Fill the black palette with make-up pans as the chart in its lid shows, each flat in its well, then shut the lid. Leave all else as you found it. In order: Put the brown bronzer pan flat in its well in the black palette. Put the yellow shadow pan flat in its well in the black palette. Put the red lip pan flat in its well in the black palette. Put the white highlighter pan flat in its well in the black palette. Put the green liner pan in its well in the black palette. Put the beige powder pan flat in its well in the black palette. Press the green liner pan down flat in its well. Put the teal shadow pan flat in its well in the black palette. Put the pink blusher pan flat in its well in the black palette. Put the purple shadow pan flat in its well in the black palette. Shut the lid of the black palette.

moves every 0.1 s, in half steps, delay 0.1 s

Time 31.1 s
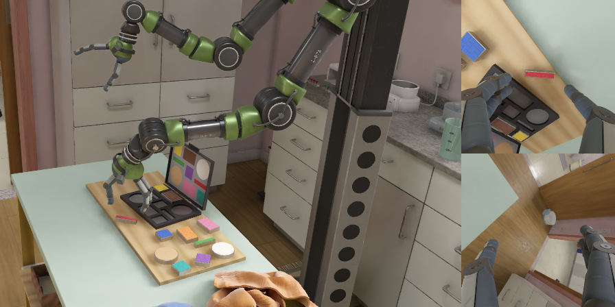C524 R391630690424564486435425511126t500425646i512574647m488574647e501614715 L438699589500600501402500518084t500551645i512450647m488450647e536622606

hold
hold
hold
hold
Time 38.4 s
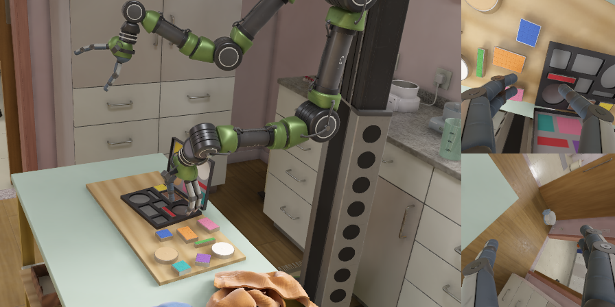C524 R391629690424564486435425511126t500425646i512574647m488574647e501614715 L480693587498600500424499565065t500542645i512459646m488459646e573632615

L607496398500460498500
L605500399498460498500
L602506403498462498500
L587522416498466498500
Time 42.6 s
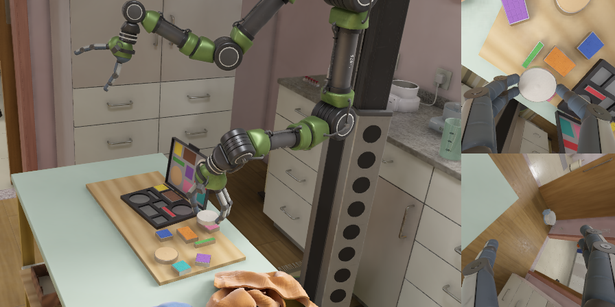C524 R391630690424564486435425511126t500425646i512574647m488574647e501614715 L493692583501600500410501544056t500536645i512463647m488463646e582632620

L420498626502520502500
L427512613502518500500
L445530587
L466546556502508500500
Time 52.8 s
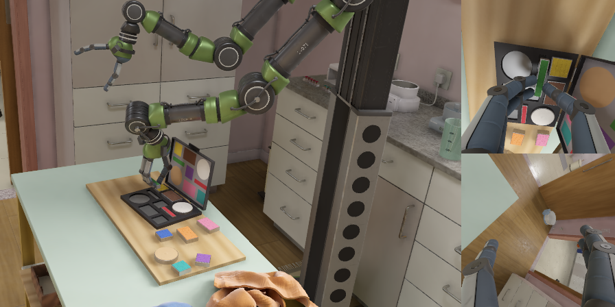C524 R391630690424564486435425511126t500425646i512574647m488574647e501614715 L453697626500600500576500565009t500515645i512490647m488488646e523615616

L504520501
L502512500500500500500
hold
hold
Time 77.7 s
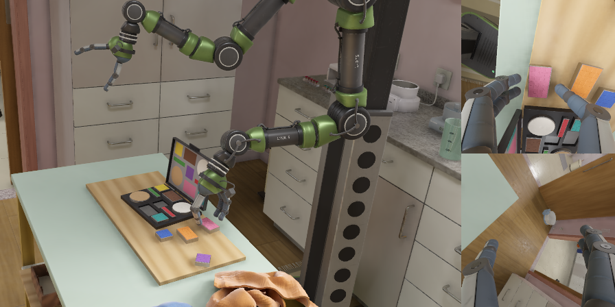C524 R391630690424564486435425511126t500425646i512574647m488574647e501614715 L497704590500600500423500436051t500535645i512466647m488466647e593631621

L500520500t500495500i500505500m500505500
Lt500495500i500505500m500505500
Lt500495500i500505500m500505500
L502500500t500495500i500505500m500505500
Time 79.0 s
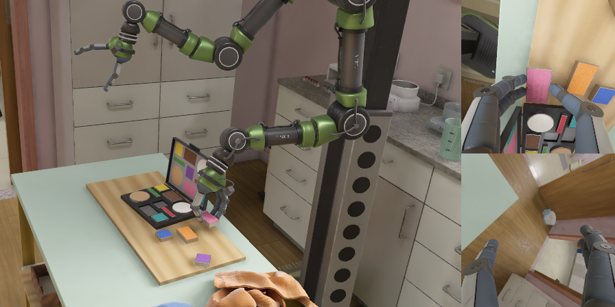C524 R391629690424564486435425511126t500425646i512574647m488574647e501614715 L495699590500600500423500436034t500525645i512475647m488475647e590631621

L370482528
L354488543
L353484557
L361482559
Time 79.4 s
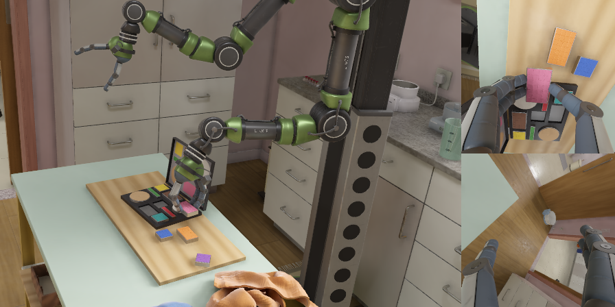C524 R391630690424564486435425511126t500425646i512574647m488574647e501614715 L474695594500600500423500437034t500526645i512475647m488475647e570632617

L372488553
L404508539
L435528525
L469536512
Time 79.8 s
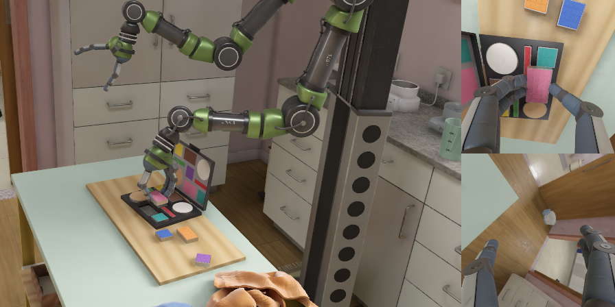C524 R391630690424564486435425511126t500425646i512574647m488574647e501614715 L455694602500600500423500437034t500526645i512475647m488475647e555630617

L487532503500502502500
L498520500
L502512500
hold
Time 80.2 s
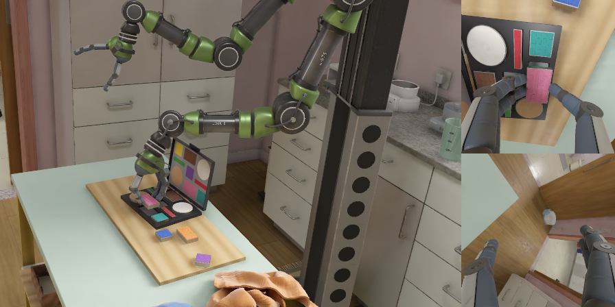C524 R391629690424564486435425511126t500425646i512574647m488574647e501614715 L451699603500600500422500437034t500526645i512475647m488475647e550628617

L502504500
hold
hold
hold
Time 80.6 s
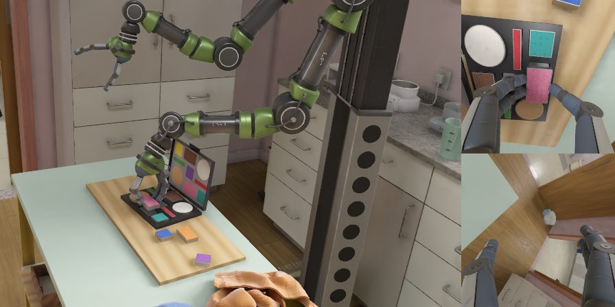C524 R391630690424564486435425511126t500425646i512574647m488574647e501614715 L451700604500600500422500438034t500526645i512475647m488475647e550628617

L502510500
L502518498
L504526499500500498500
L502526498
L502522500
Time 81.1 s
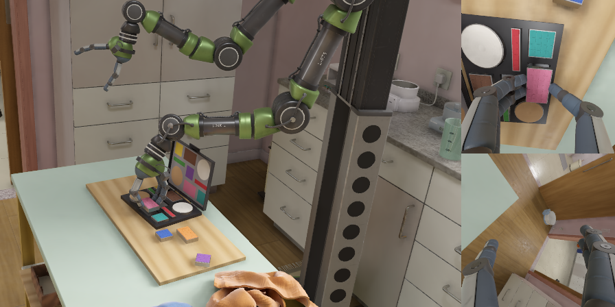C524 R391629690424564486435425511126t500425646i512574647m488574647e501614715 L451702603500600500422500438034t500526645i512475647m488475647e550628617

L502518500
hold
L502506500
hold
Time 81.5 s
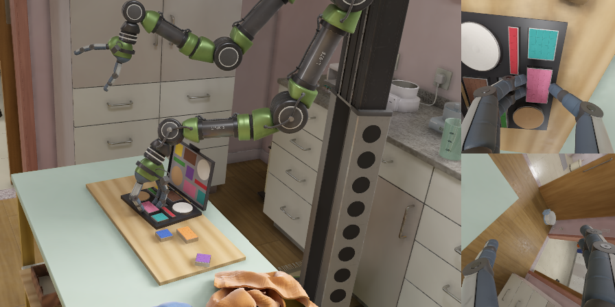C524 R391629690424564486435425511126t500425646i512574647m488574647e501614715 L451705603501600500422501438034t500526645i512475647m488475647e549628617

hold
hold
Lt500496499i500504499m500504499
L500502500t500501500i500501500m500501500
Lt500502500i500498500m500498500
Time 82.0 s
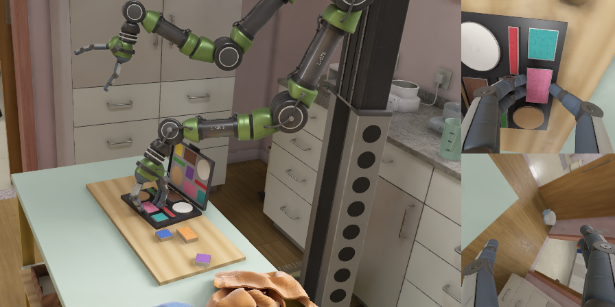C524 R391630690424564486435425511126t500425646i512574647m488574647e501614715 L451705603501600500422501438035t500526645i512475647m488475647e549628617

L502500500t500502500i500497500m500497500
L502482498
L507460495500498500500t500501500
L522444474500490500500
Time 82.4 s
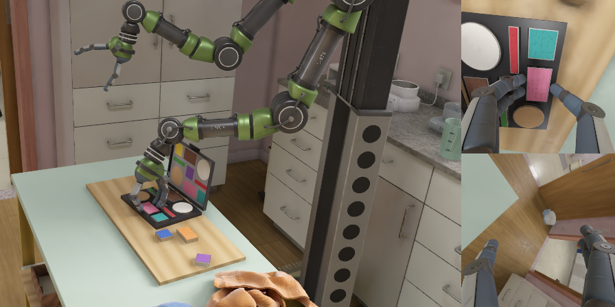C524 R391630690424564486435425511126t500425646i512574647m488574647e501614715 L451702603501600500422500437039t500528645i512472647m488472647e549628617

L541444449498478500500t500501500
L567458416496464497500
L582472393496456497500
L595484377497450495500
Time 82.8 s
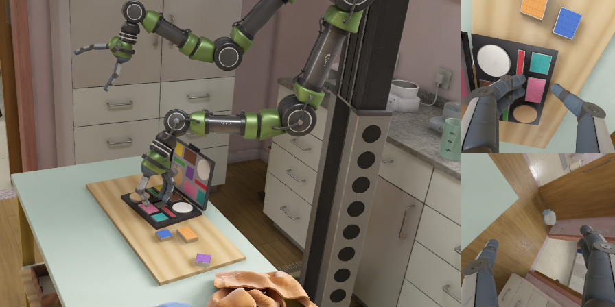C524 R391629690424564486435425511126t500425646i512574647m488574647e501614715 L458695594501600499431500428040t500529645i512472647m488472647e554629616

L599490370495448495500
L599494370495446493500
L599496370495446493500
L601498370497444493500
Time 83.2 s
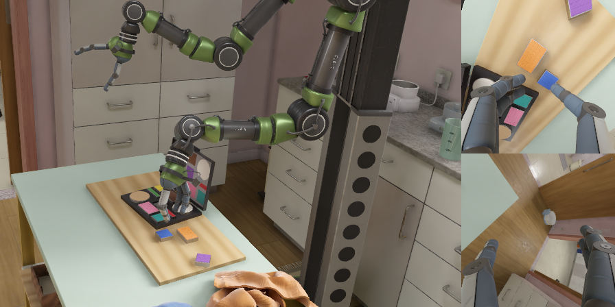C524 R391629690424564486435425511126t500425646i512574647m488574647e501614715 L476693571505600498458501409040t500529645i512472647m488472647e563631613

L600502372497446493500
L592514382497452493500
L580532402497460493500
L557550434497472495500
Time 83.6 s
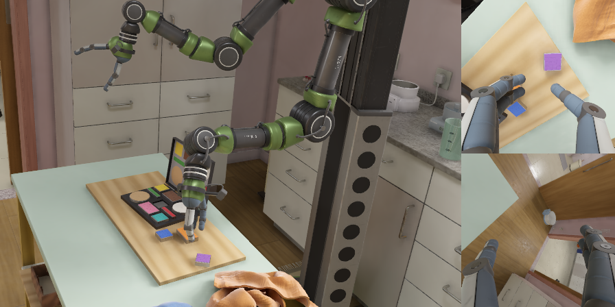C524 R391629690424564486435425511126t500425646i512574647m488574647e501614715 L491694551508600500485501401040t500529645i512472647m488472647e565631610

L534558464
L515544487
L507526497
hold
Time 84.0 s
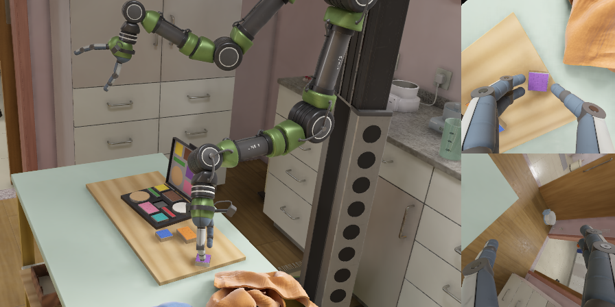C524 R391630690424564486435425511126t500425646i512574647m488574647e501614715 L495702546510600499492500400040t500529645i512472647m488472647e564631609

hold
hold
L500510500t500504500i500496500m500496500
L500520500
L500524500
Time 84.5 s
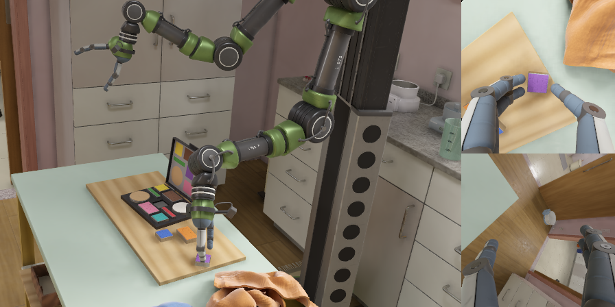C524 R391629690424564486435425511126t500425646i512574647m488574647e501614715 L496702546510600499492500400044t500531645i512470647m488470647e564631609

L500524500
hold
hold
hold
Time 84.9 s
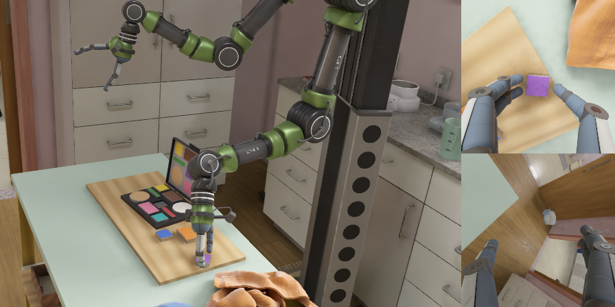C524 R391630690424564486435425511126t500425646i512574647m488574647e501614715 L495706546510599499492500400048t500533645i512468647m488468647e563631609

L502502500
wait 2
L502502500t500495500i500505500m500505500
L502504500
Li500505500m500505500
Lt500495500i500505500m500505500
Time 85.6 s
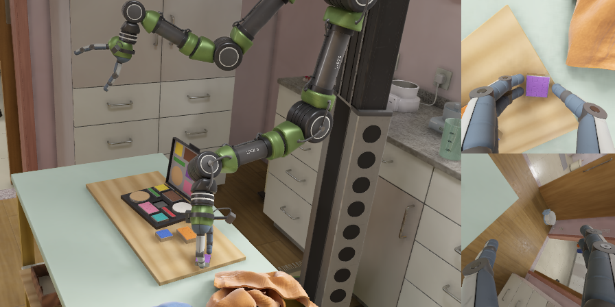C524 R391630690424564486435425511126t500425646i512574647m488574647e501614715 L495706546510600499492500400040t500529645i512472647m488472647e563631609

L500498500i500505500m500505500
L500490502t500499500i500505500m500505500
L498470502t500498499i500502499m500502499
L494450509500498500500t500494499i500504499m500503499
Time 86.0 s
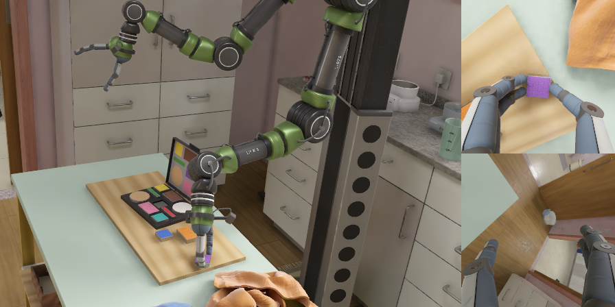C524 R391629690424564486435425511126t500425646i512574647m488574647e501614715 L495706546510600499492500400036t500527646i512475647m488475647e563631608

L479440530500492500500t500490497i500505498m500505498
L461442561500488500500i500506498
L438460593502484500500i500507498m500507498
L417480613504484501500t500492498
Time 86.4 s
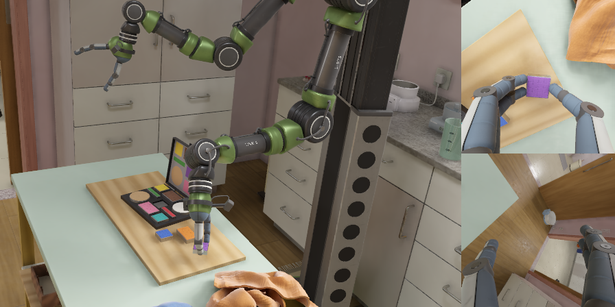C524 R391629690424564486435425511126t500425646i512574647m488574647e501614715 L491696552510600499496500400034t500526645i512475647m488475646e562631610

L399502620508488502500
L391516620510492502500
L396514623510484502500
L411504632507470504500
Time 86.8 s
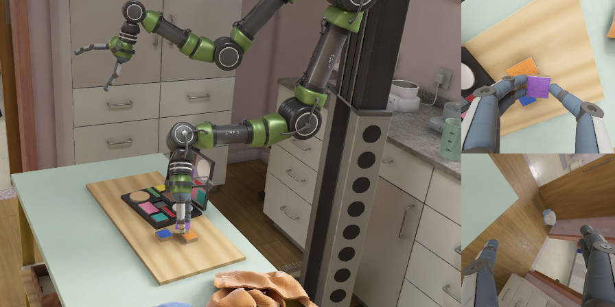C524 R391630690424564486435425511126t500425646i512574647m488574647e501614715 L477696569509600503503503400034t500526645i512475647m488475646e554629610

L431490645502450500500
L448482652498434500500
L460482653495424495500
L470488645495424495500
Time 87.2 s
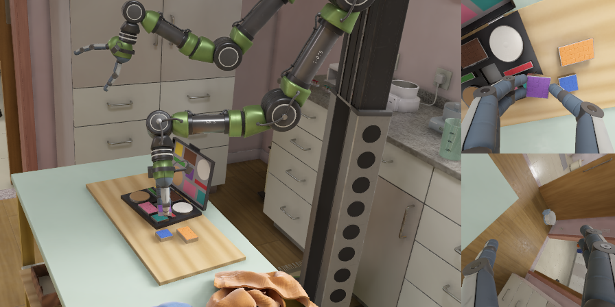C524 R391629690424564486435425511126t500425646i512574647m488574647e501614715 L463695594507600506531504405034t500526645i512475647m488475646e537623615

L478508614495438495500
L487526579497456495500
L496534540499476496500
L501530516500488498500
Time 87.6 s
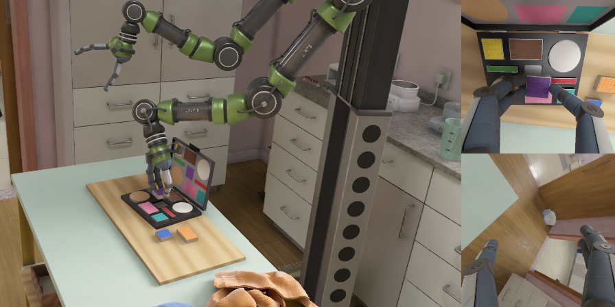C524 R391630690424564486435425511126t500425646i512574647m488574647e501614715 L459696613507600505560500420034t500526645i512475647m488475646e527618620

L501520504
L502512500
hold
hold
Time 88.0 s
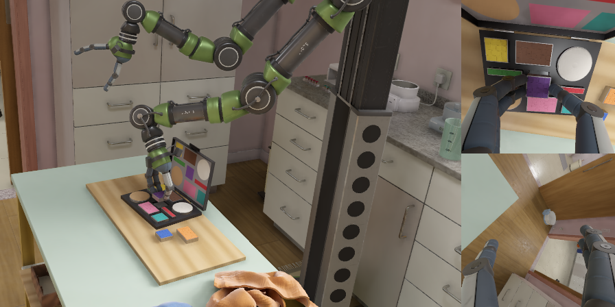C524 R391629690424564486435425511126t500425646i512574647m488574647e501614715 L459699614508600506563499422034t500526645i512475647m488475646e525617620

hold
L502514498507500506500
L505526497511498508500
L507534495511498508500
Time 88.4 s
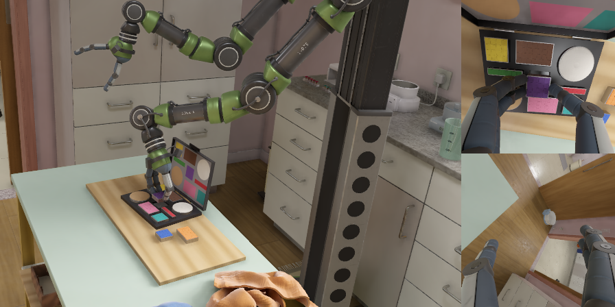C524 R391630690424564486435425511126t500425646i512574647m488574647e501614715 L459701614506599508563503422034t500526645i512475647m488475646e526617620

L507530497
L504520499
hold
L500504500
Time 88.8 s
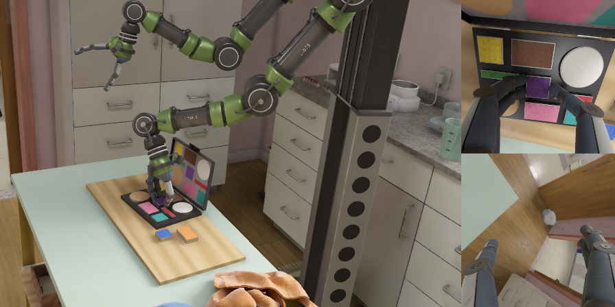C524 R391629690424564486435425511126t500425646i512574647m488574647e501614715 L460704614504599511563506423034t500526645i512475647m488475646e527618619

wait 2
Lt500494499i500506499m500506499
L500502500t500498500i500502500m500502500
Lt500501500i500499500m500499500
Lt500502500i500498500m500498500
L502484498t500502500
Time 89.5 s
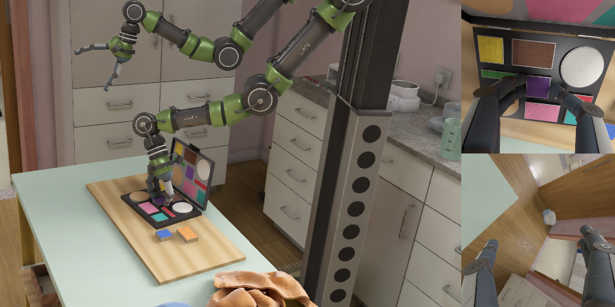C524 R391630690424564486435425511126t500425646i512574647m488574647e501614715 L459704614504599511563506423036t500527645i512474647m488473647e527617619

L502464498500502500500
L499448496499508506500
L493446492499514512500t500501500i500499500
L492448490499526522500m500499500
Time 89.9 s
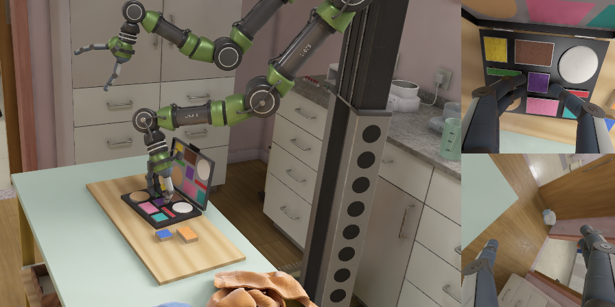C524 R391630690424564486435425511126t500425646i512574647m488574647e501614715 L459699613503599511562507422038t500528645i512473647m488472647e531620619

L489448485500534529500i500499500
L493448486501540535500
L499448487503538535500t500501501
L509448496505534534500
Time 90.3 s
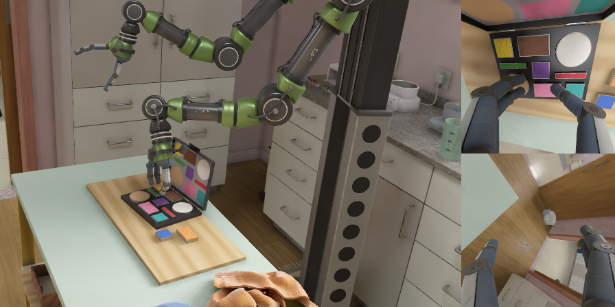C524 R391630690424564486435425511126t500425646i512574647m488574647e501614715 L457690611489599512544516412040t500529645i512472647m488472647e544626618

L520446502506528530500
L538434514506522528500
L556420524506518528500
L576408536505510526500
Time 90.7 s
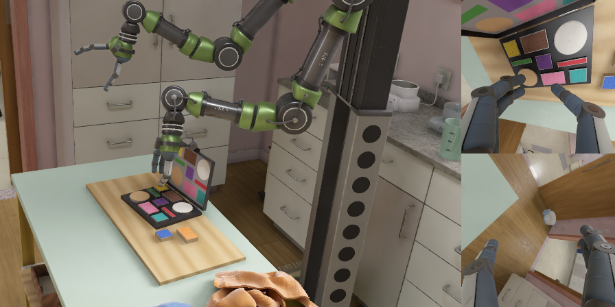C524 R391630690424564486435425511126t500425646i512574647m488574647e501614715 L460680612474595518526525407041t500530646i512472647m488472647e558630618

L592402548503504523500
L598408557502498521500
L597420561500494518500
L587442561499494516500
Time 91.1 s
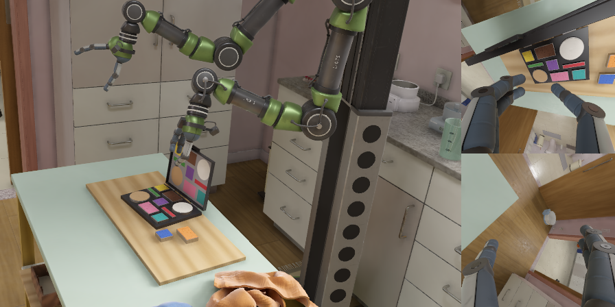C524 R391629690424564486435425511126t500425646i512574647m488574647e501614715 L472666619464591520520529406041t500530646i512472647m488472647e573632618

L574462556497494514500
L560482554495496513500
L549498549495498513500
L539514547493500513500
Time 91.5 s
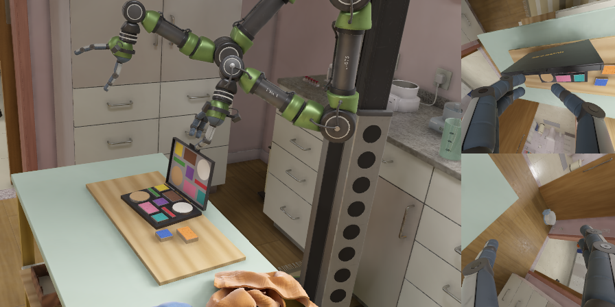C524 R391629690424564486435425511126t500425646i512574647m488574647e501614715 L484657628455588517521529407041t500530646i512472647m488472647e586632615

L528524543493502513500
L517530534494502511500
L509530524
L503522515
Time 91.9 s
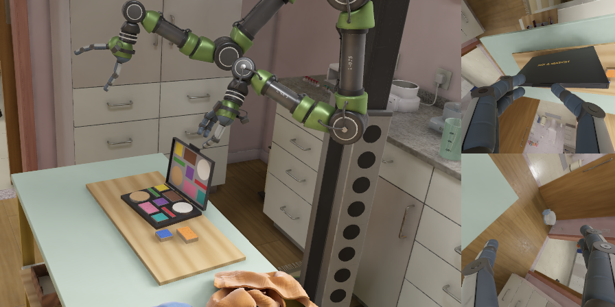C524 R391629690424564486435425511126t500425646i512574647m488574647e501614715 L489661636448584513518526405041t500530646i512472647m488472647e592631611

L501514506500500502500
hold
L502502500
hold
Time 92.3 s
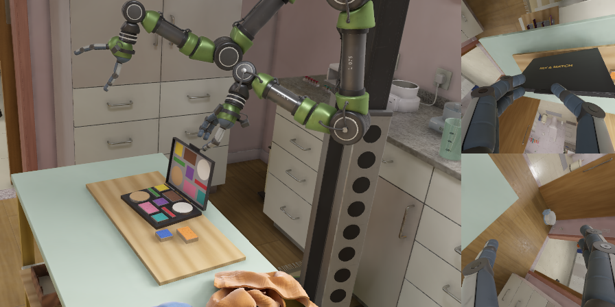C524 R391630690424564486435425511126t500425646i512574647m488574647e501614715 L489663637447584513518526405041t500530646i512472647m488472647e592631610

hold
hold
L498518498
L493534494
L483548484
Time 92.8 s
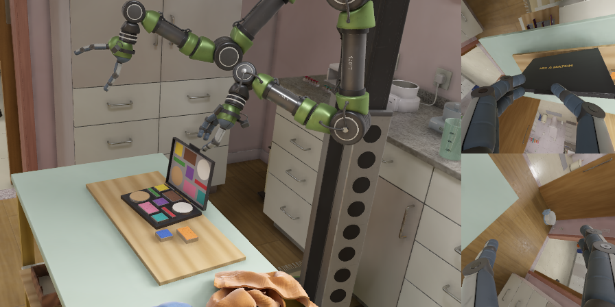C524 R391630690424564486435425511126t500425646i512574647m488574647e501614715 L489665637447584513518526405041t500530646i512472647m488472647e592631610

L471546473
L455528462499500496500
L440506453498498491500
L430494446497496483500
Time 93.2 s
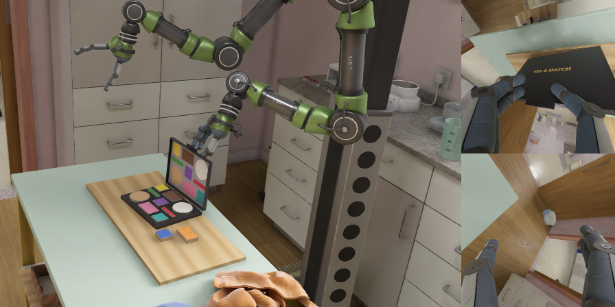C524 R391629690424564486435425511126t500425646i512574647m488574647e501614715 L484670632448584513518526405041t500529646i512472647m488472647e591631612

L424496441495494476500
L423504441494494470500t500500499
L424512441493494466500
L426522444492494461500
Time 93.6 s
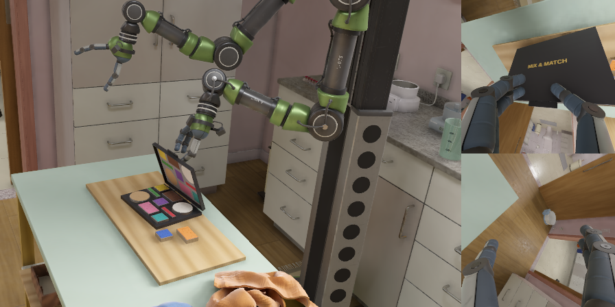C524 R391630690424564486435425511126t500425646i512574647m488574647e501614715 L470670622462592509525520405040t500529645i512472647m488472647e571632619

L428530446492494461500t500501500
L431540449492494461500
L435548450491496463500
L440558455492498468500
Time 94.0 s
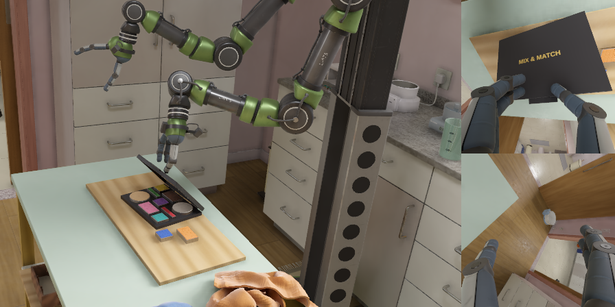C524 R391630690424564486435425511126t500425646i512574647m488574647e501614715 L459676613483598504531509405041t500529645i512472647m488472647e549628620

L445566458494498472500
L453572463494498478500
L460578467495500483500
L471576473496500489500
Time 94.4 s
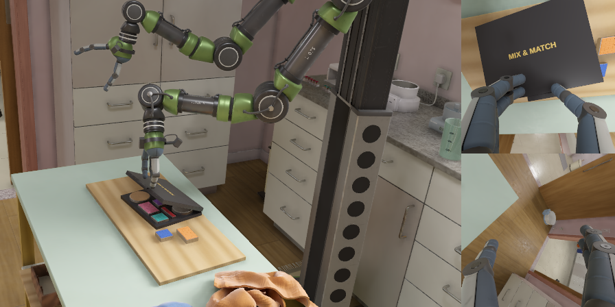C524 R391630690424564486435425511126t500425646i512574647m488574647e501614715 L450687606498600501533501405041t500530645i512472647m488472647e532620619

L480570479
L487560485
L491550492
L495540495
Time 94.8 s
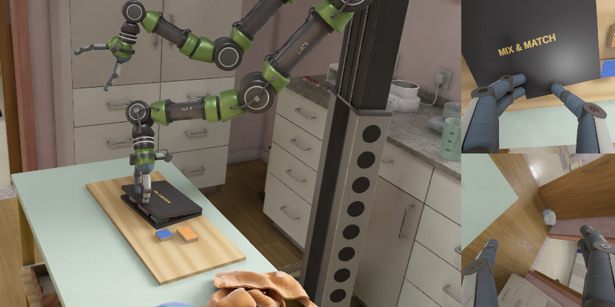C524 R391630690424564486435425511126t500425646i512574647m488574647e501614715 L447698603501600500533500405041t500530645i512472647m488472647e523615619

L498532498
L498526498
L502526498
L502526498t500500501
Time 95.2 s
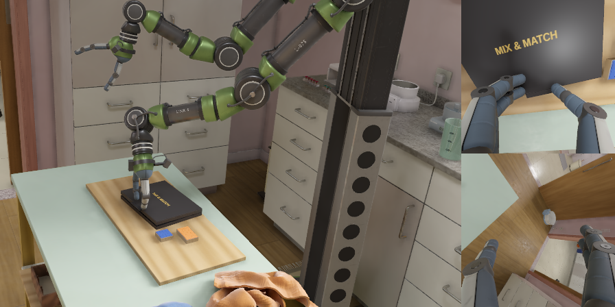C524 R391629690424563486435425511126t500425646i512574647m488574647e501614715 L446701603500600500532500405041t500530645i512472646m488472646e520613619

L502522498
hold
Lm500499501
Lt500499501i500499501
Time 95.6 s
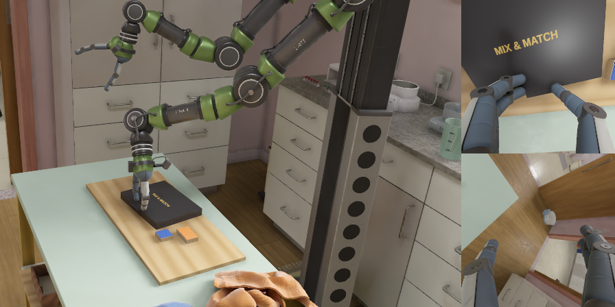C524 R391629690424563486435425511126t500425646i512574647m488574647e501614715 L446702603500600499533499405041t500530646i512472646m488472646e519612619

Lm500498501
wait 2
L502522498
L502524498
Li500499501
L502526498
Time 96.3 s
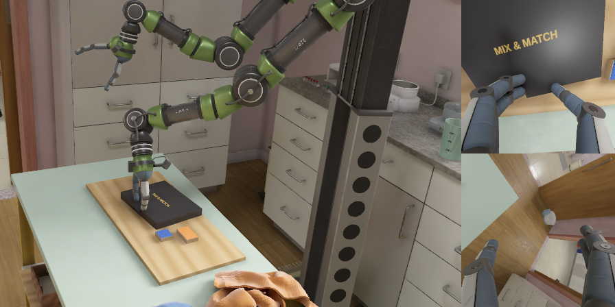C524 R391629691424563486435425511126t500425646i512574647m488574647e501614715 L446702603500600499533499405041t500529646i512472646m488472646e518611618

hold
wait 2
L502528498m500498502
L502532498
hold
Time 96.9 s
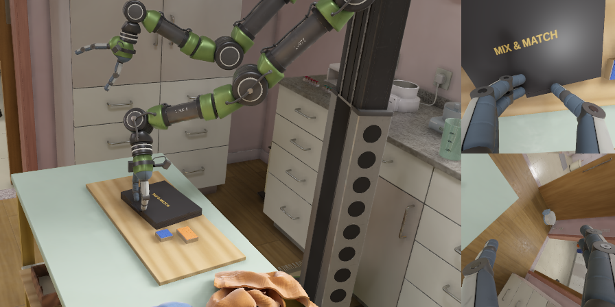C524 R391629691424563486435425511126t500425646i512574647m488574647e501613715 L446702603500600499533499405040t500530646i512472646m488472646e518611618

L504534499
Li500498502m500497502
hold
Lm500496502
hold
Li500497502
Lm500495502
L506522499t500509500i500488501m500486501
L509502498t500518500i500478501m500476501
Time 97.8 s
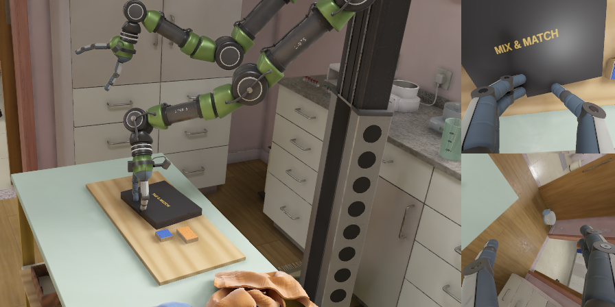C524 R391629691424563486435425511126t500425646i512574647m488574647e501613715 L446702603500600500533500405040t500530645i512472646m488473646e518611618

L516474499t500521500i500475500m500473500
L528444502t500518500i500476500m500475500
L543420507t500503500i500491499m500490499
L561414509t500496500i500504500m500505500
